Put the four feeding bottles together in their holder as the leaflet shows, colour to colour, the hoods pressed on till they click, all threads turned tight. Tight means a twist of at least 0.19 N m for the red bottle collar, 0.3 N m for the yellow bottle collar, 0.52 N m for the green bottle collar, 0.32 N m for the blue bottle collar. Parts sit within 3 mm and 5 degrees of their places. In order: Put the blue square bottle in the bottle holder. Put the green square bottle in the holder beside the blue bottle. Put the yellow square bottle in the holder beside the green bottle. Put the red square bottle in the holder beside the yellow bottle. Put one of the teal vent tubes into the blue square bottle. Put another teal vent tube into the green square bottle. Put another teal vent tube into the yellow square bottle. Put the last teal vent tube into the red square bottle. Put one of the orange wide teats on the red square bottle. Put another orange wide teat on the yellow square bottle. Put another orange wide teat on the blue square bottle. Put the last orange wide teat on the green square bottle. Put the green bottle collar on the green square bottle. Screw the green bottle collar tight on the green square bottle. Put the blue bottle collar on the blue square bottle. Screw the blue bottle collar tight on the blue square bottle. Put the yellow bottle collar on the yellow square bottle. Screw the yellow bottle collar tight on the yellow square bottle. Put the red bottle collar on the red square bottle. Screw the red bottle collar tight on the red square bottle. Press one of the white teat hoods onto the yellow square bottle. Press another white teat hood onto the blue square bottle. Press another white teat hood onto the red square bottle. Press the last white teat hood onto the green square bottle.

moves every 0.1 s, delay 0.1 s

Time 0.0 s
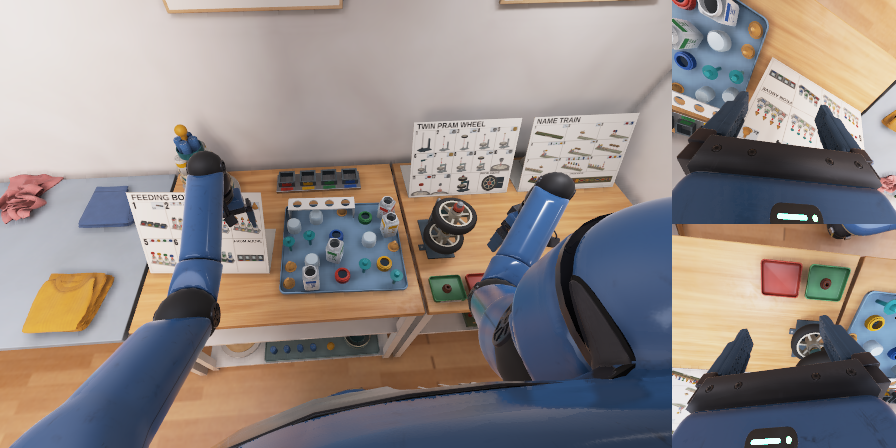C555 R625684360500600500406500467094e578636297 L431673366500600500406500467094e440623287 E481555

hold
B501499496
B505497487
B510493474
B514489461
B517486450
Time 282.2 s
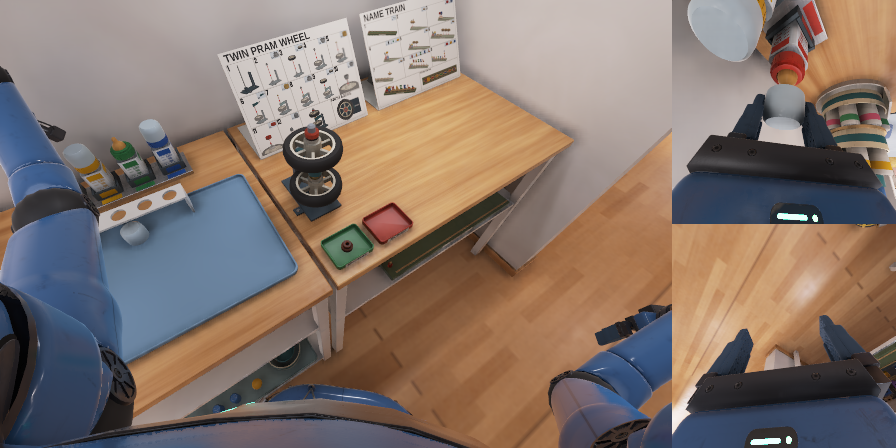C555 R671684291500600500401500512094e601636255 L319620380451587511479500402053e396590314 E507555

hold
hold
L500509500
L500518500
L500520500
L500517500
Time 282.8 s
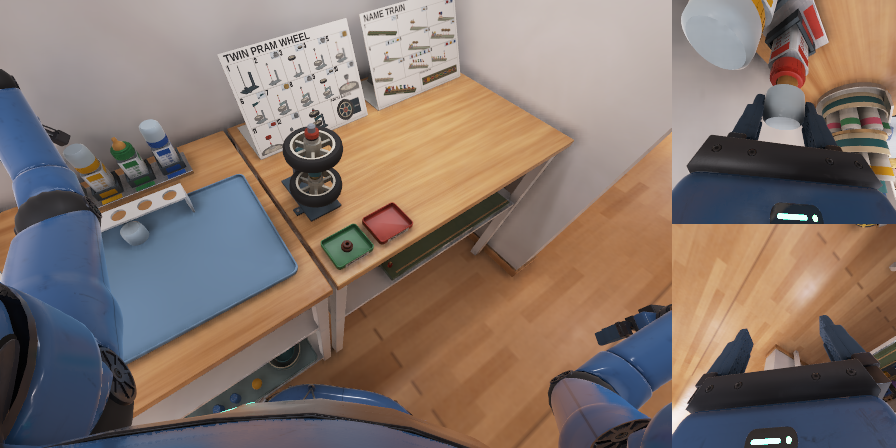C555 R671684291500600500401500512094e601636255 L319624380451587511479500402053e396592314 E507555

L500514500
L500510500
L500508500
L500509500
L500513500
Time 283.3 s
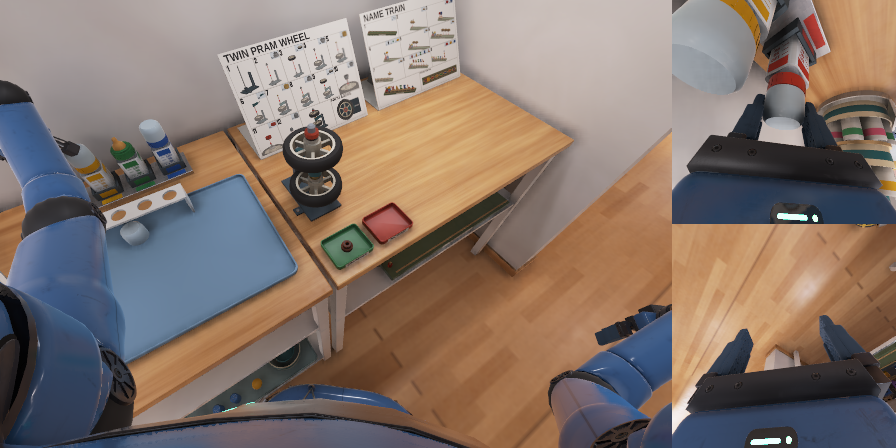C555 R671684291500600500401500512094e600636256 L319630381451586511479500402053e397594313 E507555

L500516500499500499500
L500517500
L500516500
L499511500
L499505500
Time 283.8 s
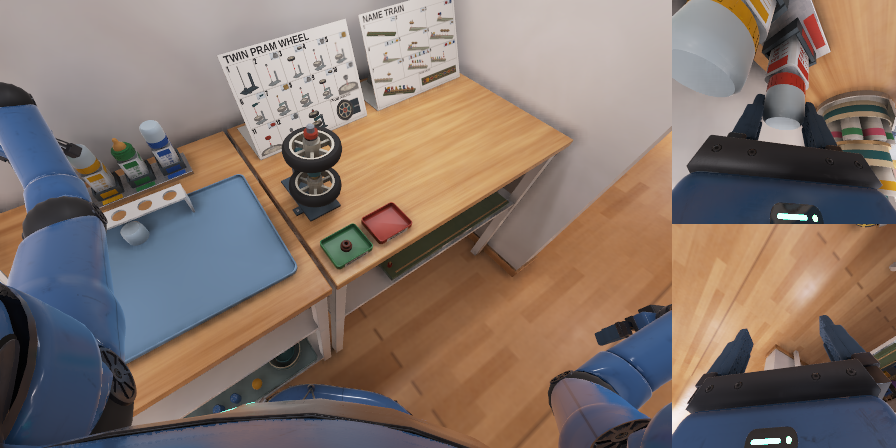C555 R671685291500600500401500512094e600636256 L318630381450586511479500402053e396594314 E507555

L499501500
L500497500
L500496500
L500496500
hold
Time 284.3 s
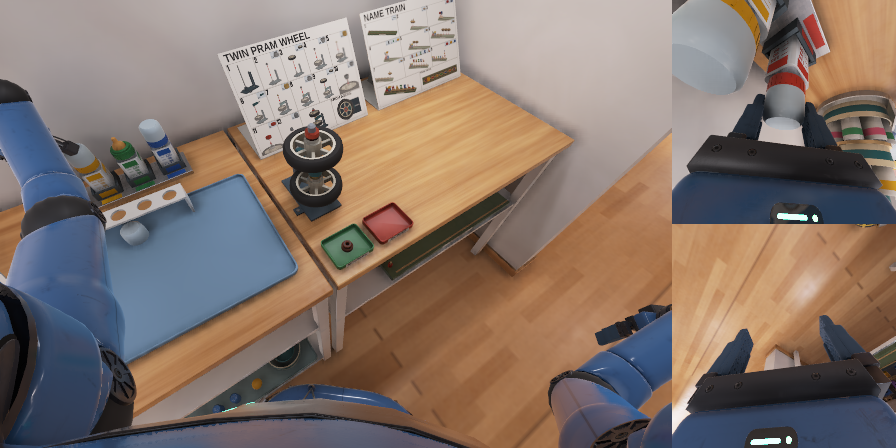C555 R671684291500600500401500512094e601636255 L319630380451587510479500402053e397594313 E507555

L500498500
hold
hold
L500501500
L500503500500500500513
L500503500
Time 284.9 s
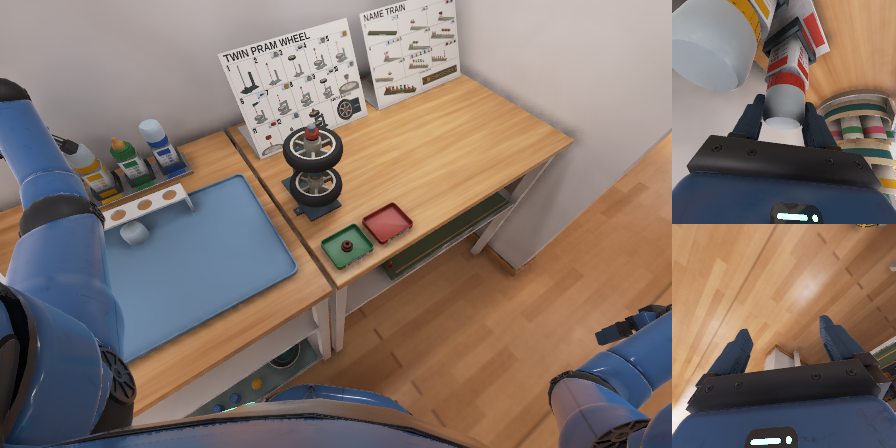C555 R671684291500600500401500512094e601636255 L319629381451587510479500402053e397593313 E507555

L500502500
hold
hold
hold
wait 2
L505493498501501501500
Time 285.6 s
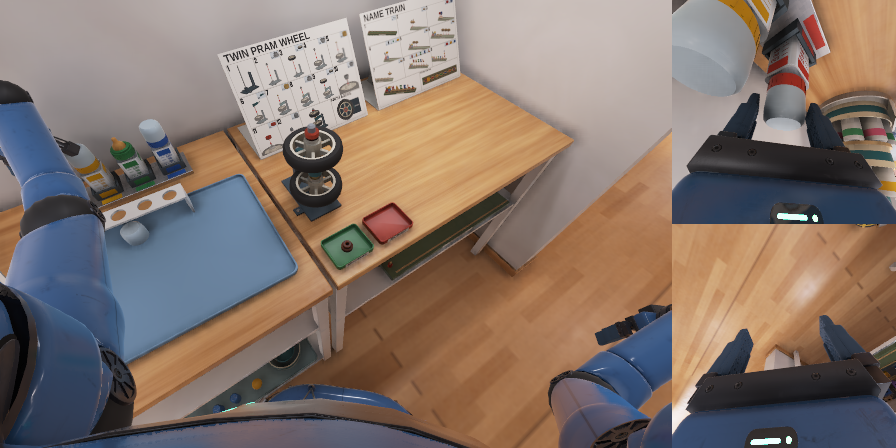C555 R671684291500600500401500512094e601636255 L319630381451587510479500402066e397593313 E507555

L510486496501502502500
L513484493500504503500
L516485491501505505500
L522489486502508506500
L528493480502510507500
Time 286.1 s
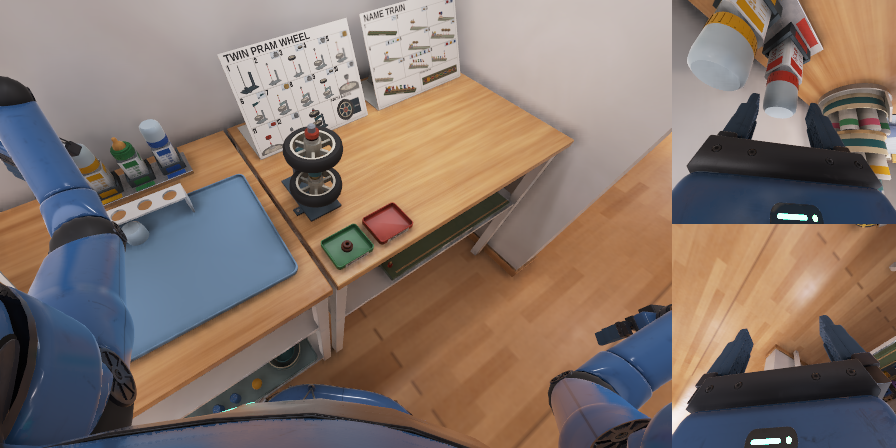C555 R671684291500600500401500512094e601636255 L326623377447583516472500404066e401604310 E507555

L533498475502512508500
L537503473503514507500
L539508474503516505500
L540512475502517504500
L540516477500517501500
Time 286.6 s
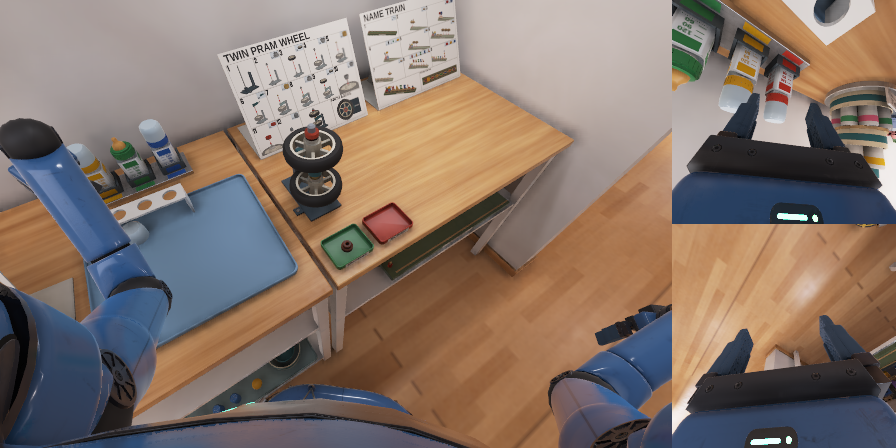C555 R671684291500600500401500512094e601636255 L345624363444575535448500415066e414628295 E507555

L540519478499517499500
L540522479497517497500
L540524481496516496500
L536526484496515495500
L531528487496513495500
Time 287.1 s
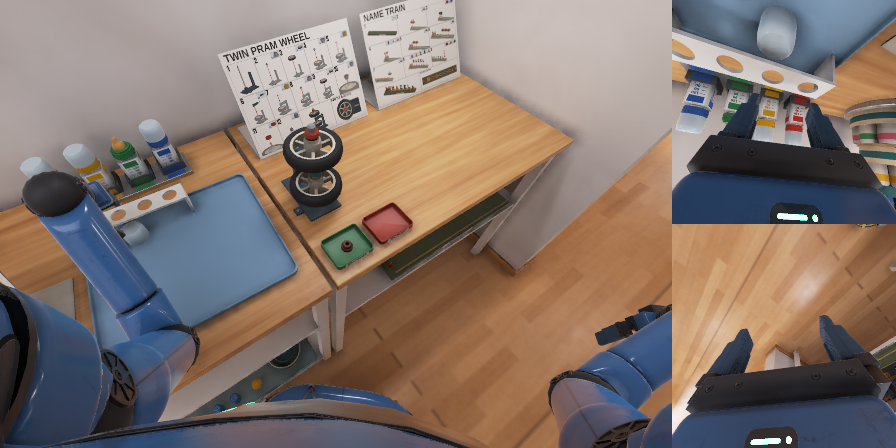C555 R671684291500600500401500512094e601636255 L367635352459578548424500435066e426642278 E507555

L522527491496509497500
L514524495497506498500
L508521497
L504517498
L502510499
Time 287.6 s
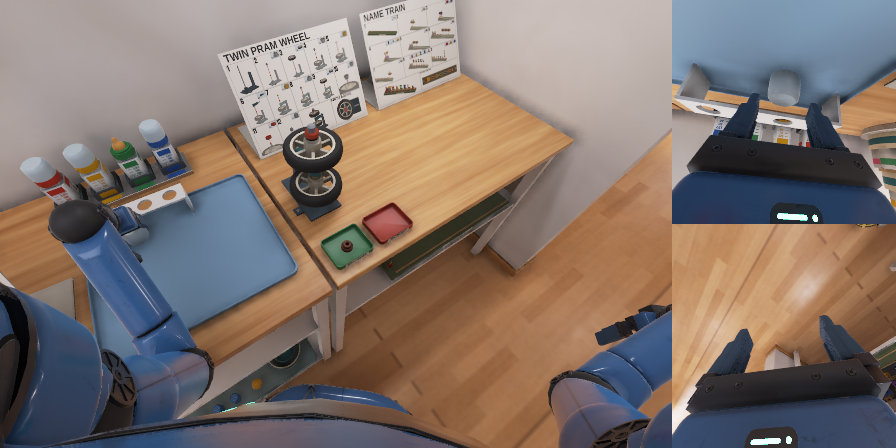C555 R671684291500600500401500512094e601636255 L377648348468582548416500445066e434647268 E507555

L500503500
hold
hold
hold
L496509506500501500500
L492518512
